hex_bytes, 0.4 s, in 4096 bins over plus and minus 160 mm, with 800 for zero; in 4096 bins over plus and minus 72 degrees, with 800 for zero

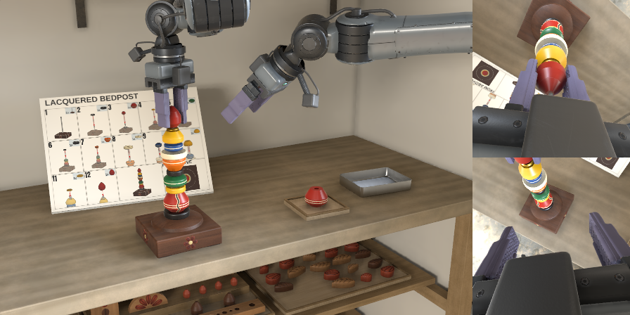R 8 260 1138, -62 71 34, 47 0 88, 94. L -139 290 1182, 0 100 0, -68 0 -73, 36. Base. Camera 566, 0 30 95, 100 2 0

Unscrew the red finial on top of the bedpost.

8008008008008008000008008008007FF8017FC7F6800800800
